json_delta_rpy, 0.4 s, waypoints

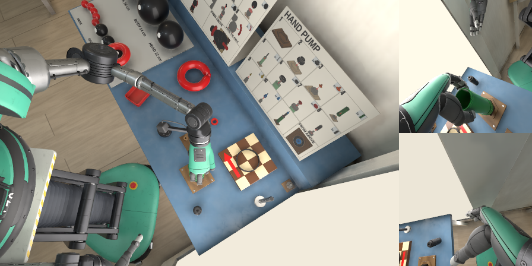R 322 -114 941, 52 55 -65, 21 -82 -53, 96, tips 15 -12 123, 21 106 124, 4 106 125, -13 107 122, -28 104 102. L 447 161 922, 0 1 -100, -14 99 1, 50, tips 14 -13 124, 24 -78 125, 6 -78 125, -10 -43 56, -22 -42 51. Camera 474 12 1759, -3 30 -95, 100 10 0

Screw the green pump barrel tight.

{"right": {"position": {"x": -0.1, "y": -0.2, "z": 0.0}, "thumb": {"thumb_x": -0.1, "thumb_y": 0.0, "thumb_z": 0.0}}, "left": {"position": {"x": 0.8, "y": -0.2, "z": 0.4}, "rotation": {"roll": -0.9, "pitch": -0.3, "yaw": 48.8}, "grip": 0.59, "thumb": {"thumb_x": 1.0, "thumb_y": 2.8, "thumb_z": 0.0}, "index": {"index_x": 0.0, "index_y": -4.0, "index_z": 0.0}, "middle": {"middle_x": 0.0, "middle_y": -4.1, "middle_z": 0.0}, "ring": {"ring_x": 0.1, "ring_y": 1.9, "ring_z": 5.1}, "little": {"little_x": 0.9, "little_y": 2.2, "little_z": 5.2}}}
